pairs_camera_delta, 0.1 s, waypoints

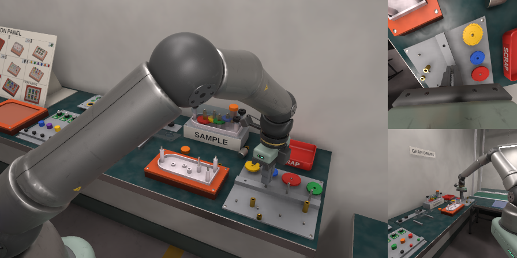R 198 135 829, 0 85 53, 65 -41 64, 5. Base. Camera 601, 0 -84 -54

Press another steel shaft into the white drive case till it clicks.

position x=-12 y=-44 z=-24 grip=-5 | base forward=+0 left=+0 turn_left=+0.0
